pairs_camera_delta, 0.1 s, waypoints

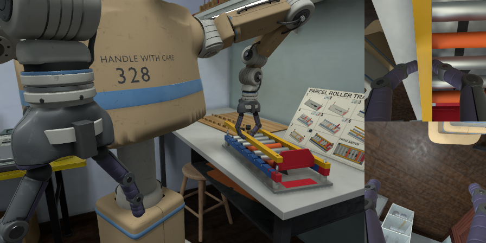R -106 125 267, 3 97 25, 66 -20 72, 126, tips 0 -74 146, 0 74 147. L 260 57 989, 2 96 26, 98 -7 20, 13, tips 0 14 145, 0 -15 146. Base. Camera 428, -3 -97 -24

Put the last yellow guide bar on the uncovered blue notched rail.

R: position x=+0 y=+0 z=+0 rotation rx=-0.2 ry=+0.0 rz=+0.1 index index_x=+0 index_y=+0 index_z=+0 | L: position x=+1 y=+2 z=-1 rotation rx=+0.0 ry=-0.2 rz=-0.2 grip=-13 thumb thumb_x=+0 thumb_y=-26 thumb_z=-13 index index_x=+0 index_y=+38 index_z=-24 | base forward=+1 left=+0 turn_left=+0.0
